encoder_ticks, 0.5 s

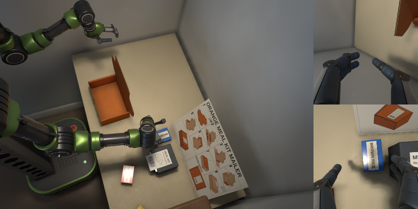R joints 15 8 74 45 -76 61, 576 -265 868, 37 -2 -93, -5 -100 0, 116, tips 0 -67 145, 12 66 147, -12 66 147. L joints 3 -3 115 1 -105 -6, 541 233 1032, 72 -4 -70, -70 3 -72, 29, tips 0 24 145, 12 -23 147, -12 -23 147. Torso joints 786. Base. Camera 314 -578 2106, 24 33 -91, 91 -41 10
2220,2136,2893,2562,1184,2739,116,0,-67,145,12,66,147,-12,66,147,2081,2009,3351,2056,852,1985,29,0,24,145,12,-23,147,-12,-23,147,786,0,0,2048

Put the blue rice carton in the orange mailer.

2221,2231,2643,2601,1287,2615,116,0,-67,145,12,66,146,-12,66,146,2081,2007,3353,2056,851,1985,30,0,24,145,12,-23,147,-12,-23,147,786,0,0,2048
